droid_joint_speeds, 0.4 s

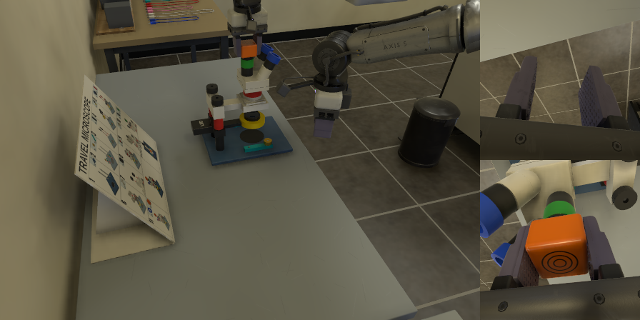R joints 89 0 -101 102 86 -79 14, 373 115 310, 0 0 -100, 100 -1 0, 43. L joints 76 91 -108 134 66 -67 21, 280 410 233, 0 0 -100, -45 -89 0, 44. Torso joints 463. Base. Camera 645 1016 694, -21 -74 -64, -96 27 -1

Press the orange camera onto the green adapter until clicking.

[0.01, 0.00, 0.01, 0.01, 0.01, -0.01, 0.00, 0.64, 0.00, 0.00, 0.00, 0.00, 0.00, 0.00, 0.00, 0.54, 0.001, 0.000, 0.000, 0.000]
